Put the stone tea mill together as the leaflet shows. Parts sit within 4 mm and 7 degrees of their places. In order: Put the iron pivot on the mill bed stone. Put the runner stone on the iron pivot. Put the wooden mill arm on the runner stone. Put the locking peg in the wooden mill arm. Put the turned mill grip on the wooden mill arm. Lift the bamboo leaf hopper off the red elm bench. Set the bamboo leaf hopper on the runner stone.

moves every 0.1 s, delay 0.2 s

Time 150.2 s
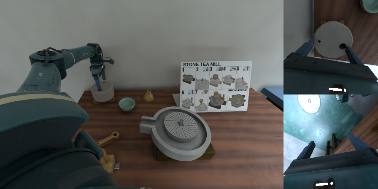C539 R617561218500600500426501567110e606515145 L437607409500600500499500400102e428542335 E542538

hold
L500502501
L499503503
L499504504500501500500
L499504504
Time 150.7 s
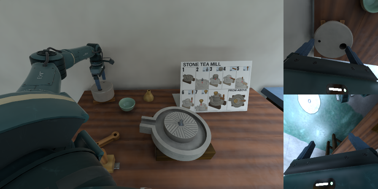C539 R617561218500600500426501567110e606515145 L437608409500600500499500400102e428542335 E542538

L500504503
L499504503500501500500
L499505503
L500505503
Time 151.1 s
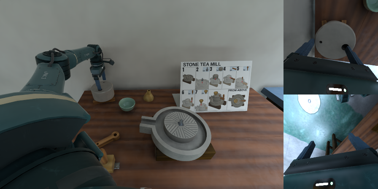C539 R617561218500600500426501567110e606515145 L436609411500600500497500400102e431543337 E542538

L500505502
L500505500
L500505500
L500505500
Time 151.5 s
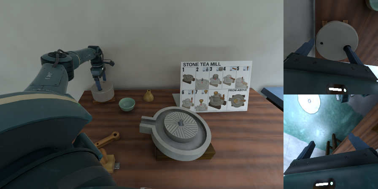C539 R617561218500600500426501567110e606515145 L436611411500600500497500400102e433545337 E542538

L500506500
L500506500
L500506500
L500505500
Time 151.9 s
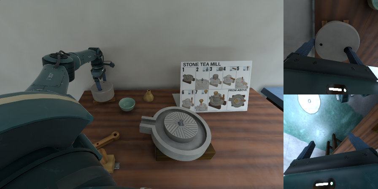C539 R617561218500600500426501567110e606515145 L436614411500600500497500400102e433546337 E542538

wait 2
L500500500
hold
L500500500500500500483
L500501500
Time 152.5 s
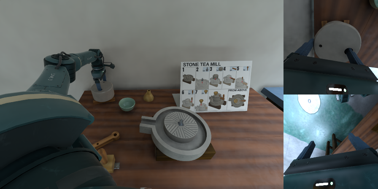C539 R617561218500600500426501567110e606515145 L436615411500600500497500400102e434546338 E542538

hold
L499502498500501500500
hold
hold
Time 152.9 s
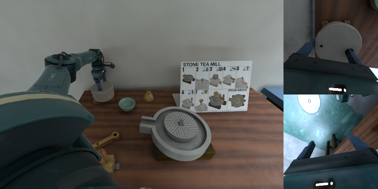C539 R617561218500600500426501567110e606515145 L436615412500600500498500400097e434546338 E542538

L499501498
L499495498
L500487498
L505475494500503500500
L512464489500505500500
L526460479499509499500
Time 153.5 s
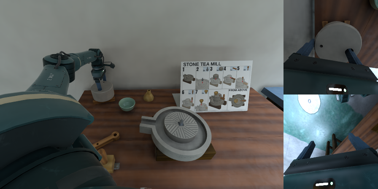C539 R617560218500600499426501567110e606515144 L437615411500600500497500400097e433545336 E542538

L536464473499513499500
L541470469499515499500
L541472468499515499500
L542474467498515499500
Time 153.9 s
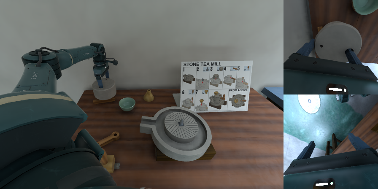C539 R617560218500600499426501567110e606514144 L445605404499600501484501401097e423541332 E542538

L542474468498516499500
L543474468498516500500
L542474468499516500500
L543475467499516500500
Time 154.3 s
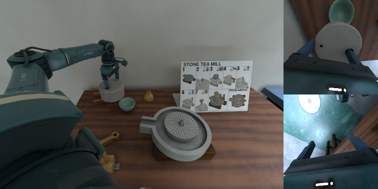C539 R617560218500600499426501567110e606515144 L463598390501600501460501408097e419540329 E542538

L542475468499515500500e511492506
L542475468499515500500e514490508
L542475468499516500500e517490510
L541475468499516501500e518491510
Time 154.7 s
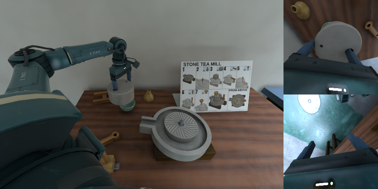C539 R617560218500600499426501567110e606515144 L480592378501600501441501419097e421538330 E542538

L541474468499516501500e523490512
L540475468499515501500e523489511
L541476467499516501500e528488512
L540476468499515501500e529487511
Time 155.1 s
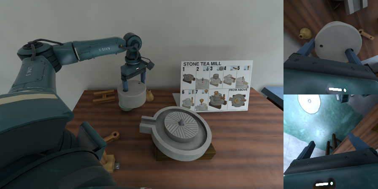C539 R617560218500600499426501567110e606514144 L495587367501600501426501433097e427535333 E542538

L541475469499515500500
L540475469500515500500
L541476468500516501500
L540478468500516501500
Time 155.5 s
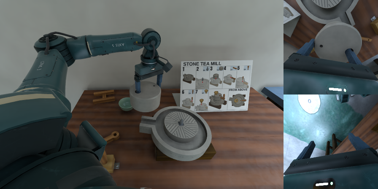C539 R617560218500600499426501567110e606514144 L511581354501600500413501451097e438531338 E542538

L540479468500515501500
L540481467500515501500e543484502
L540484468500515501500e544486500
L536490471500514501500e541490498
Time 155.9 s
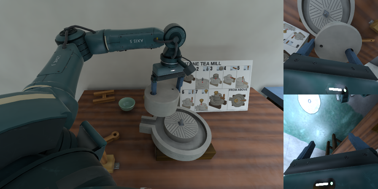C539 R617560218500600499426501567110e606514144 L531575340501600501403501474097e457526341 E542538

L531497475500512501500e536494497
L522501482500509501500
L513502488500506501500
L505499495
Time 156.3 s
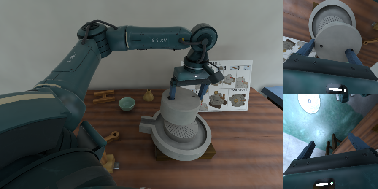C539 R616560218500600499426501567110e605514144 L545576329502600500400502494097e471525341 E542538

L500495498
hold
L499490499
hold
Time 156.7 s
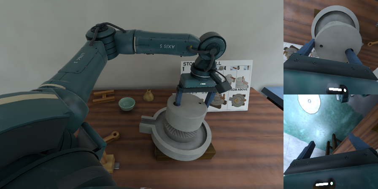C539 R617560218500600499426501567110e605514144 L548579327502600500400502497097e473526341 E542538

hold
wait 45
L500492498501500502500
L500494498
L500496498500499503500
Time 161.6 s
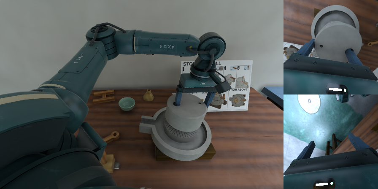C539 R617560218500600499426501567110e605514144 L548579327502600500400502497097e473526341 E542538

L500495499
L500495499
L500495499
L499496498
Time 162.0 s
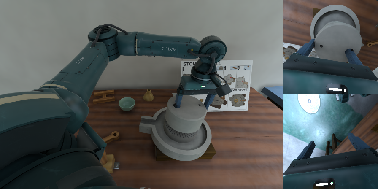C539 R617560218500600499426501567110e605514144 L548582327500600500400500496097e474527341 E542538

L499496499
L499496499
L499495499
L499495498
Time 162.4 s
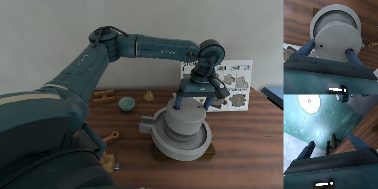C539 R617560218500600499426501567110e605514144 L548584327500600500400500496097e474528341 E542538

L499496498
L499496499
L499496499
L499495499
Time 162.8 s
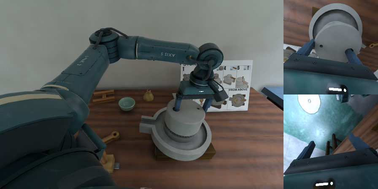C539 R617560218500600499426501567110e605514144 L548587327500600500400500496097e474529341 E542538

L499496498
L499495498
L499495498500500501500
L499495498500500500500
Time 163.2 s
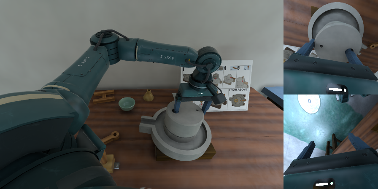C539 R617560218500600499426501567110e605514144 L548589327500600500400500496097e474530341 E542538

L499497498
L499498498
L499499498500500499500
L499500499
hold
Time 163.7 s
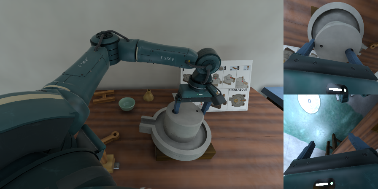C539 R617560218500600499426501567110e606514145 L548589327500600501400500496097e474531342 E542538

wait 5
L500500500500500500500
hold
hold
hold
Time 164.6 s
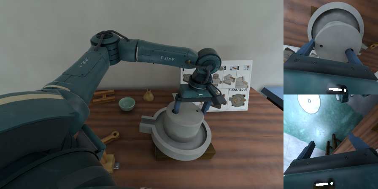C539 R617560218500600500426501567110e606514145 L548589327500600501400500497097e475531342 E542538

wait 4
L499499499500500500510
L499499499500500499505
L499499499
L499500499
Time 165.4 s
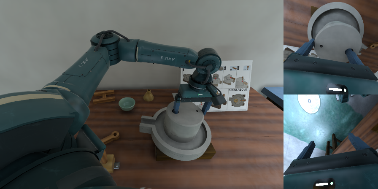C539 R617560218500600500426501567110e606514145 L548589327500600501400500497102e475531342 E542538

hold
hold
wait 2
L500488500
L500476500
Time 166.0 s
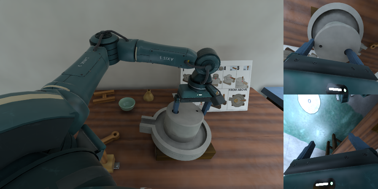C539 R617560218500600500426501567110e606514145 L548589327501600501400501497102e474531342 E542538

L500471500
L500477500
L500487500
L500495500
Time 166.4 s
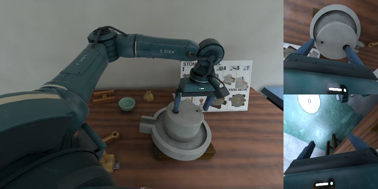C539 R617560218500600500426501567110e606514145 L548581327501600501400501497102e474528341 E542538

hold
hold
hold
B500497504
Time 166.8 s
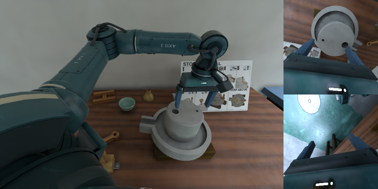C539 R617560218500600500426501567110e606514145 L548578327501600501400501497102e474526341 E542538

B501493511
B502487519
B503481526
B503476533
B504472539
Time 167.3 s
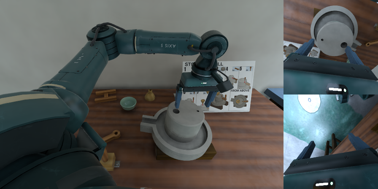C539 R617560218500600500426501567110e606514145 L548578327501600501400501497102e474526341 E542538

L500500500 B504469544
B505466549
B506464552
B506463552
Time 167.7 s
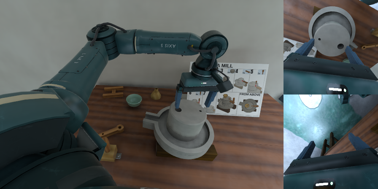C539 R617560218500600499426501567110e609514146 L548578327501600501400501497102e473526339 E542538

B506463553
B506462554
B506463553
B505466548
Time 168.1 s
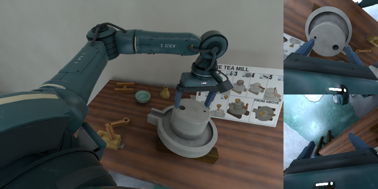C539 R617560218500600499426501567110e606514145 L548578327501600501400501497102e474526341 E542538

B505470544
B504473539
B503477533
B502481527
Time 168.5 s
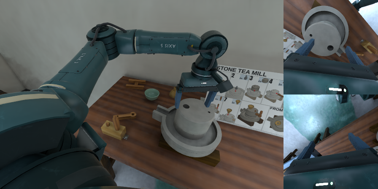C539 R617560218500600499426501567110e606514145 L548578327501600501400501497102e474526341 E542538

B502486520
B501492512
hold
hold
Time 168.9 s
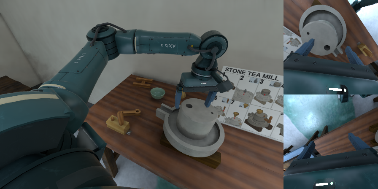C539 R617560218500600500426501567110e606514145 L548578327501600501400501497102e474526341 E542538

hold
hold
hold
L489500507500493500460
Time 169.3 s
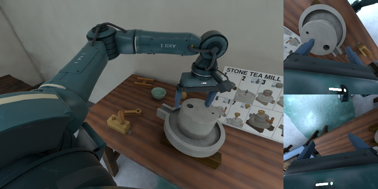C539 R617560218500600500426501567110e606514145 L548578327501600501400501497102e474526341 E542538

L477501516500486500460
L463503526499477500460
L455506532499471500460
L451512535499467500468
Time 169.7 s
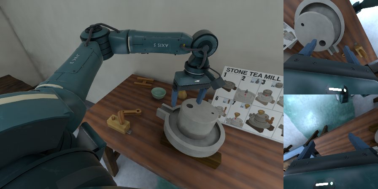C539 R617560218500600500426501567110e606514145 L542578331501600501401501483084e469527342 E542538

L450520535500465501500
L451529534500464501500e453512492
L454535532499465501500
L457539530499466500500
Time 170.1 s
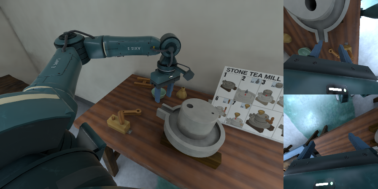C539 R617560218500600500426500567110e606514145 L521584346501600501421501439048e449531341 E542538

L458540530500466500500
L457541530500466501500
L458541530500466501500
L461542528500466500500
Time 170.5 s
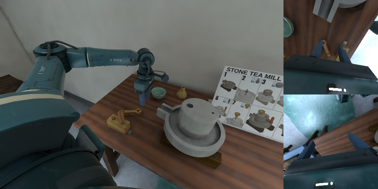C539 R617560218500600500426501567110e606514145 L503600358501600500460500408048e433537337 E542538

L465543524500469500500
L476539516500481500500
L488532508
L497520503
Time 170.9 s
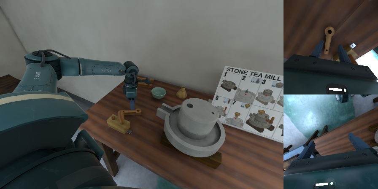C539 R617560218500600500426501567110e606514145 L487620370500600499506499400048e425543333 E542538

L500508500501500500500
hold
L500500500
hold
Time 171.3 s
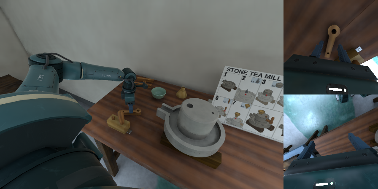C539 R617560218500600500426501567110e606514145 L486625370500600500507500400048e425544334 E542538

hold
hold
L498509500500501500500e503498502
L496518500
L496521500500501500500
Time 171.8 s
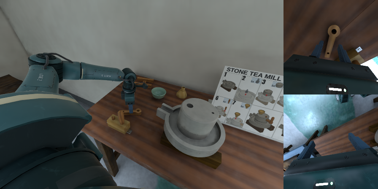C539 R617560218500600500426501567110e606514145 L486625370500600500507500400048e425544334 E542538

L499518500
L500511500
hold
hold
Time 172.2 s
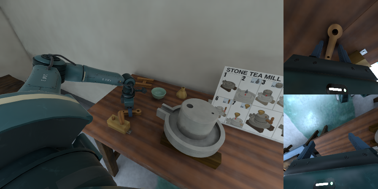C539 R617560218500600500426501567110e606514145 L485634370500600500505500400048e428546335 E542538

L500499500500500500461
hold
hold
hold
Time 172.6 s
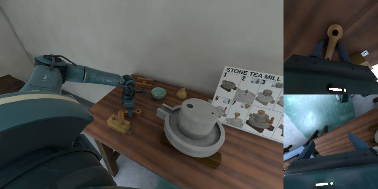C539 R617560218500600500426501567110e606514145 L485634370500600500505500400043e428546335 E542538

hold
hold
hold
hold
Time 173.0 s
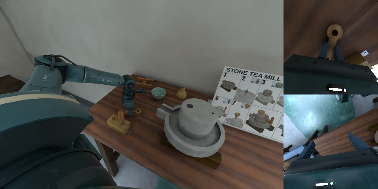C539 R617560218500600500426501567110e606514145 L485634370500600500505500400020e428546335 E542538

L500489500
L501475500
L505459498
L511451494499501500500
L522450488499504501500
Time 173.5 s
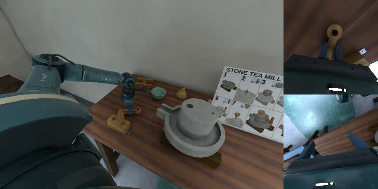C539 R617560218500600500426501567110e606514145 L485629370500600500505500400020e426545334 E542538

L532454483500506501500
L539458479500507500500
L542460478499508500500e524487511
L543460477499508500500e529485512
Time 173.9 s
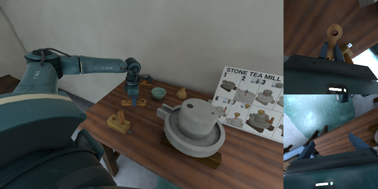C539 R617560218500600500426501567110e606514145 L495607365500600500500500400020e428540335 E542538

L543461477500507500500e532482511
L543462477500507500500e535483510
L545464476500507500500
L547471475500507500500
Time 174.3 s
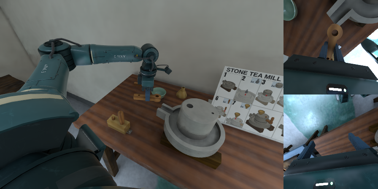C539 R617560218500600499426501567110e606514145 L511593357500600500490500400020e438535339 E542538

L550478473500508500500
L553486472500508500500
L555493471500507500500e553491499
L555498471500507499500e554493495
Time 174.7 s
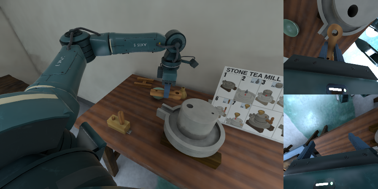C539 R617560218500600499426501567110e606514145 L533579345500600500478500402020e462528342 E542538

L555499470500507499500e555495491
L554500471500507499500e555497487
L555500471500507499500
L555500471500507500500
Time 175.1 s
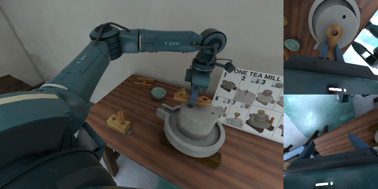C539 R617560218500600499426501567110e606514145 L553578334499600500469500405020e479526340 E542538

L555501471500508500500
L553502472500508499500
L549505474500507499500
L536517482500504499500
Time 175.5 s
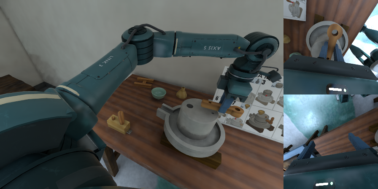C539 R617560218500600499426501567110e606514145 L579578320499600499458499409020e508526327 E542538

L522531489501502499500
L509536497501501499500
L502531499
L499518501
